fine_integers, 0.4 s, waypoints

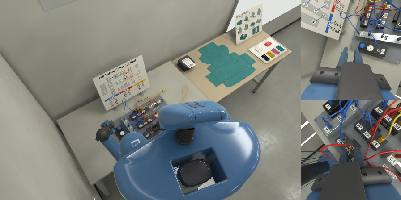R 370 -13 73, 14 60 -79, 97 -23 0, 22. L 432 283 216, 60 -31 -74, -79 -37 -49, 22. Base. Camera -262 286 1586, 49 -20 -85, -32 -95 4
36973,-1272,7287,-20726,-16335,-7149,2164,43184,28331,21600,-22609,16824,-10837,2166,0,0,0

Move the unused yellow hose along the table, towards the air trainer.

36993,-6470,21487,-19355,-12303,-9461,2164,43159,28326,21622,-22616,16825,-10828,2166,-5,4,0
